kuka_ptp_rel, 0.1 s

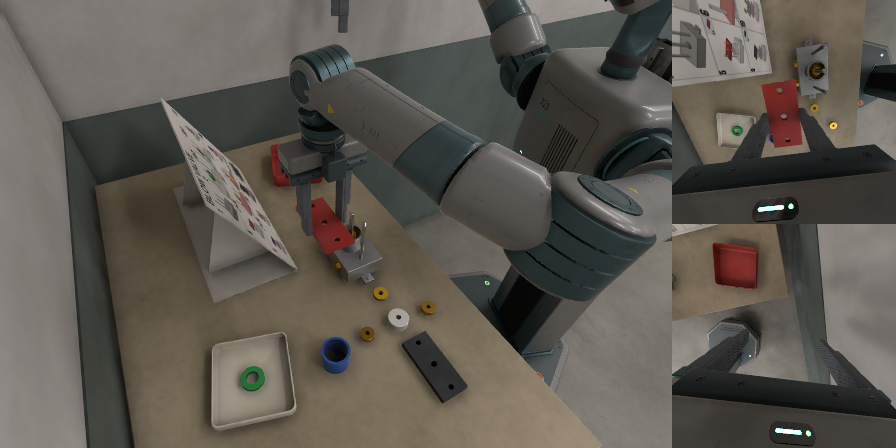R joints -18 131 26 87 128 -94 14, 522 -501 346, 0 0 -100, 0 -100 0, 128. L joints 111 30 -95 86 108 -96 -13, 646 161 220, -1 0 -100, -94 -34 1, 56. Torso joints 630. Base. Camera 705 638 694, -12 -70 -71, -99 15 2

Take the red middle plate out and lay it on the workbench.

L: PTP_REL {A1 -1.59, A2 0.60, A3 -0.59, A4 -0.28, A5 -1.34, A6 1.33, A7 -1.08}
L: GRIP(45.7)
